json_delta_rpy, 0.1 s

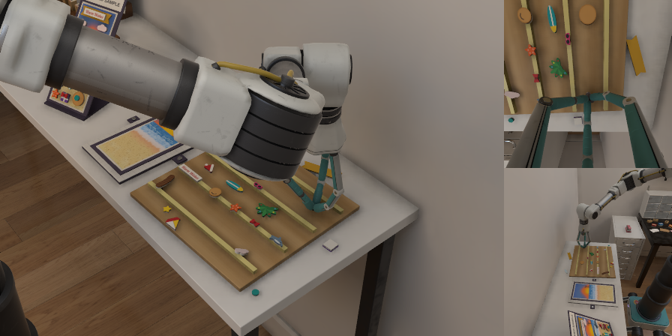R 576 -215 36, 0 1 -100, 90 -44 -1, 3, tips 0 -6 198, 10 5 199, -6 2 197. Base. Camera -70 -912 925, 45 62 -65, 81 -59 0

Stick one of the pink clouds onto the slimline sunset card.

{"arm": {"position": {"x": -2.6, "y": 19.6, "z": 2.7}, "rotation": {"roll": -0.1, "pitch": 0.1, "yaw": 8.3}, "grip": 0.00}}
